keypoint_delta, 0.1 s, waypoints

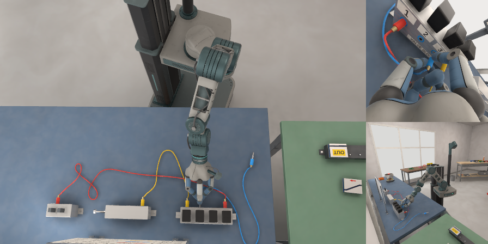R 5 1253 84, -1 62 -79, -100 0 1, 0, tips 0 -8 158, 29 0 157, 0 8 155, 24 0 99. Base. Camera 1292, -5 95 30, 100 5 0

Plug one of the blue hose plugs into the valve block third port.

R501501500499502501499502502t500505496i481500492m500483489r500500501 B500500500
